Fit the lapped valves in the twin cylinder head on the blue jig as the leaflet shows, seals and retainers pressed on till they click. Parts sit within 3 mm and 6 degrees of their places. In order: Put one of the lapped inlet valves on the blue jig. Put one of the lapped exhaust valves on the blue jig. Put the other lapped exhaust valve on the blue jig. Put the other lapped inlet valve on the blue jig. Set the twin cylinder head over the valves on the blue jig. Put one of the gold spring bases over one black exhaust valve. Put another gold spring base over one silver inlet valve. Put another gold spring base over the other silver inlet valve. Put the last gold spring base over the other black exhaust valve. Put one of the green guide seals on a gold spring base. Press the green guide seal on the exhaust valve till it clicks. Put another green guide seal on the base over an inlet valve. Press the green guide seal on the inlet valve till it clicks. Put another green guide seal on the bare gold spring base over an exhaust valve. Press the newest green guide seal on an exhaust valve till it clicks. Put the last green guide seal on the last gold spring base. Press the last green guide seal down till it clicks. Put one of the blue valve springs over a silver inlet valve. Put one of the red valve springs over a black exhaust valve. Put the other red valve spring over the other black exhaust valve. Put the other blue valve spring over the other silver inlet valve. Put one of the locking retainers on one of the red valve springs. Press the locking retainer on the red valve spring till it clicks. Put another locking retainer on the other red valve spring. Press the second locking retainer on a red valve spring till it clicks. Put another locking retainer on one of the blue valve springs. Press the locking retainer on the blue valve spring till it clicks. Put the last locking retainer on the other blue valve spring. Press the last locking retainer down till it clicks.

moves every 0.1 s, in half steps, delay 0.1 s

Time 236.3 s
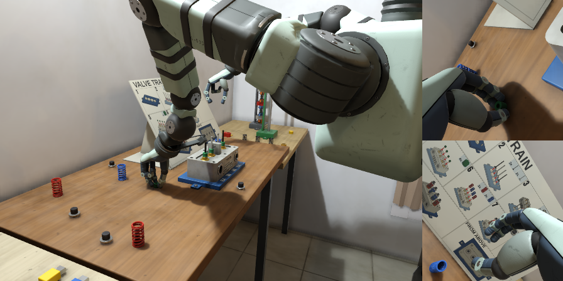C516 R504540522500600500405500530034t512516604i520563605m505563605r492534555e590475484 L464584439498600501580502441010t513472604i520450605m505449605r492466556e476477387

Lm500502499
Lr500500498
Lr500500498
L502494499
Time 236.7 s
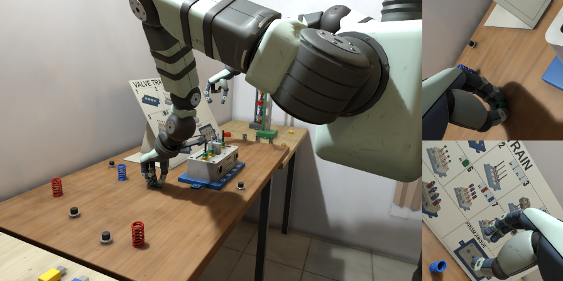C516 R504540522500600500405500530034t512516604i520563605m505563605r492534555e590475484 L464584439498600501580502441008t513471604i519450605m505450604r492466553e476477387

L502478499i500501500m500501500
L506456504
L522432514
L541418527
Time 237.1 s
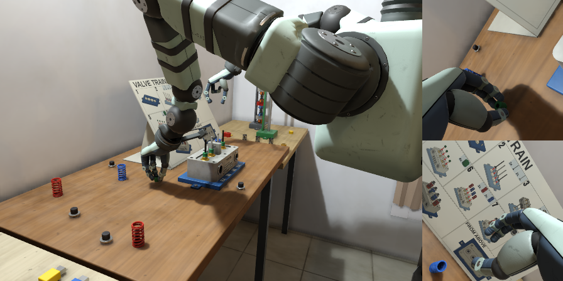C516 R504540522500600500405500530034t512516604i520563605m505563605r492534555e590475484 L466576440499600501580502441008t513471604i520450605m505450605r492466552e479471386

L557418542
L568426550
L572432555
L573438556
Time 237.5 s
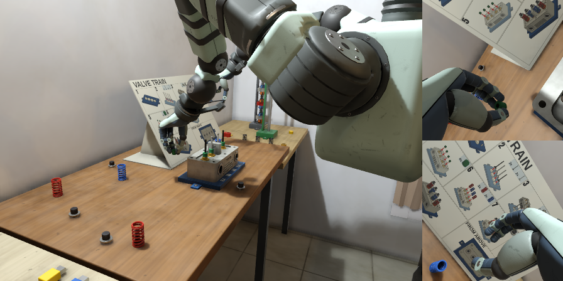C516 R504540522500600500405500530034t512516604i520563605m505563605r492534555e590475484 L477561449499600501580502441008t513471604i520450605m505450605r492466552e488463389

L576442559e554482534
L579448560e556488535
L582458561
L579472560
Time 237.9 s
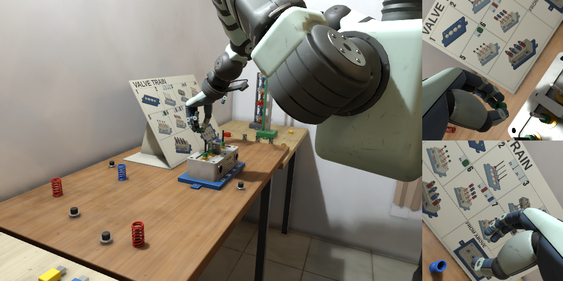C516 R504540522500600500405500530034t512516604i520563605m505563605r492534555e590475484 L494550462499600501580502441008t513471604i520450605m505450605r492466552e501458396

L561502546
L537528527
L516524510
L503508501
